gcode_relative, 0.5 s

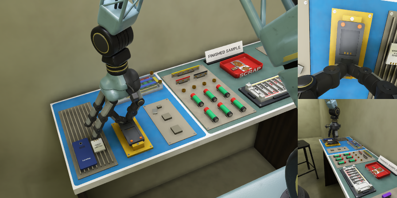R 646 119 64, 1 -1 -100, -7 100 -1, 0, tips 0 -12 175, 30 110 168, 0 8 177, -30 113 167. Base. Camera -24 287 670, 73 -28 -62, -40 -91 -7

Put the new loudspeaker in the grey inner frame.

G91 G1 X27.1 Y-74.0 Z6.8 A-0.2 B0.0 C31.5 S8.7
M100 (thumb) 0.0 -6.5 1.4
M100 (index) 0.0 12.7 -10.7
M100 (middle) 0.0 8.8 1.7
M100 (ring) 0.0 7.9 -6.7
